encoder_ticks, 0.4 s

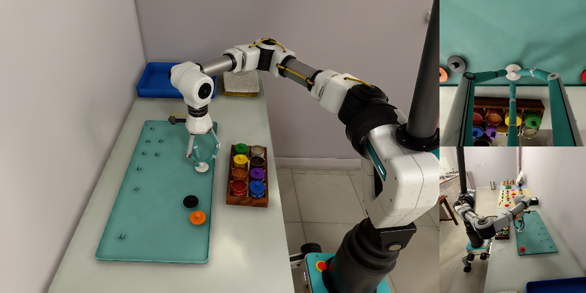R joints 109 55 -88 100 -87 95 -14, 567 -222 48, 0 0 -100, -50 -86 0, 29, tips 0 -21 199, 19 11 199, -18 10 199. Torso joints 168. Base. Camera 482 488 753, 2 -74 -67, -100 -3 0
3283,2670,1043,3191,1061,3124,1892,29,0,-21,199,19,11,199,-18,10,199,168,0,0,2048

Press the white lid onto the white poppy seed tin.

3263,2671,1036,3197,1042,3103,1895,10,0,-16,198,12,7,197,-11,7,197,168,0,0,2048
